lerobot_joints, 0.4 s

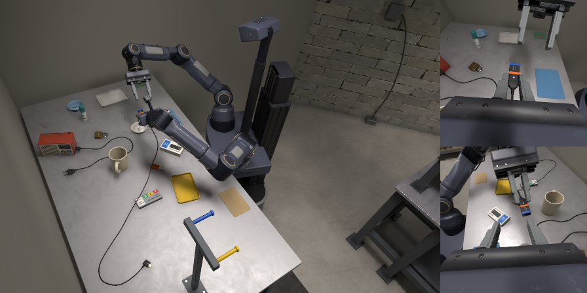R joints 11 45 62 49 -6 89 117, 527 -13 226, -14 82 -56, 99 17 0, 52. L joints 40 48 96 76 144 -67 -33, 538 85 202, 28 -79 -55, -95 -32 -1, 19. Torso joints 279. Base. Camera 579 1181 1211, -25 -62 -74, -96 25 11
{"right_j1.pos": 10.9, "right_j2.pos": 45.2, "right_j3.pos": 61.6, "right_j4.pos": 49.2, "right_j5.pos": -5.7, "right_j6.pos": 88.8, "right_j7.pos": 117.1, "right_grip.pos": 47, "left_j1.pos": 40.2, "left_j2.pos": 48.2, "left_j3.pos": 95.9, "left_j4.pos": 76.3, "left_j5.pos": 143.8, "left_j6.pos": -67.3, "left_j7.pos": -32.6, "left_grip.pos": 17, "t1.pos": 278.8, "forward.pos": 0.0, "left.pos": 0.0, "turn_left.pos": 0.0}

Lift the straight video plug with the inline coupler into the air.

{"right_j1.pos": 9.7, "right_j2.pos": 45.8, "right_j3.pos": 61.4, "right_j4.pos": 48.6, "right_j5.pos": -5.9, "right_j6.pos": 89.2, "right_j7.pos": 117.1, "right_grip.pos": 47, "left_j1.pos": 36.3, "left_j2.pos": 52.6, "left_j3.pos": 99.4, "left_j4.pos": 75.9, "left_j5.pos": 142.2, "left_j6.pos": -71.7, "left_j7.pos": -33.6, "left_grip.pos": 0, "t1.pos": 276.7, "forward.pos": 0.0, "left.pos": 0.0, "turn_left.pos": 0.0}
